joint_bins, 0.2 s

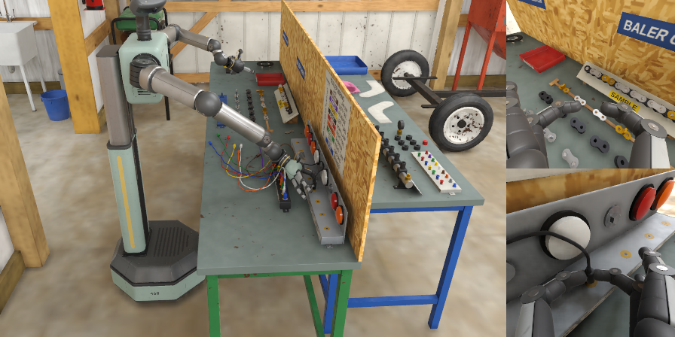R joints 82 40 -127 61 -16 -43 -128, 781 -518 58, 73 -53 -44, -58 -82 2, 7, tips 0 -14 129, 23 78 145, 0 11 131, -23 78 145. L joints 65 87 -76 125 -43 -63 -134, 561 517 227, 73 50 -47, 57 -82 1, 25, tips 0 23 129, 23 -102 129, 0 -20 131, -23 -103 129. Torso joints 820. Base. Camera 429 -2123 1057, 5 87 -49, 100 -5 0

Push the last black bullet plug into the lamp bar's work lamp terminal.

127 127 128 126 129 128 128 0 128 128 128 128 128 128 128 128 128 128 128 128 128 128 128 128 128 128 128 51 128 128 128 128 128 128 128 128 128 128 128 128 128 128 128 128
